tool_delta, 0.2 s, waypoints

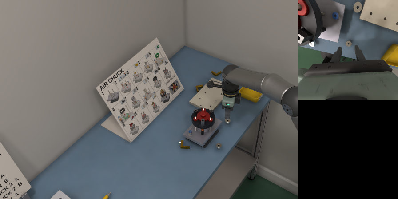R 243 1180 1094, 0 100 -1, 31 1 95, 41. Base. Camera 1256, -6 70 71, 100 9 0

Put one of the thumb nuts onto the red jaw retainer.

R499501517500500500500 B500500500
